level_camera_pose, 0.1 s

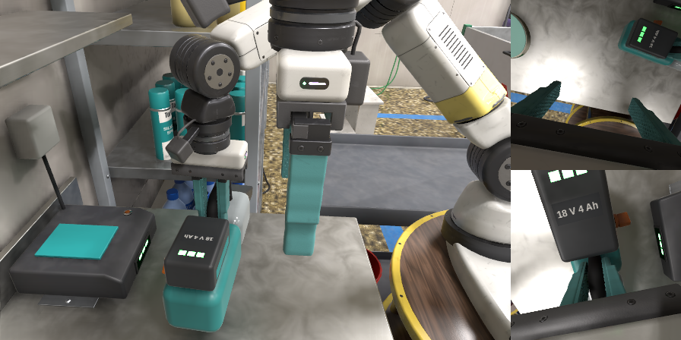R -63 391 501, 1 100 1, -99 1 16, 22. L 43 201 291, 0 100 0, 5 0 100, 110. Camera 537, 1 50 86, 100 -2 0
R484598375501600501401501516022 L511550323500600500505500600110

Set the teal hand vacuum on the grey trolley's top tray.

R491591383500600500404500527000
